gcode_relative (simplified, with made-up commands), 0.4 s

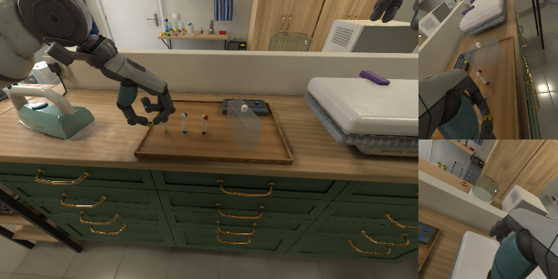R 729 -185 322, 0 0 -100, 100 0 0, 119, tips 21 -14 152, 30 130 154, 6 130 155. L 557 287 89, -7 7 -100, -68 73 10, 2, tips 24 -41 133, 27 -72 136, 9 -54 86. Camera 256 27 344, 73 24 -64, 31 -95 0

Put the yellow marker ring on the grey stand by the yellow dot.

T1 G91 G1 X0.1 Y0.0 Z0.0
T2 G91 G1 X71.5 Y-48.3 Z13.3 A0.0 B-0.2 C16.4 S0.0
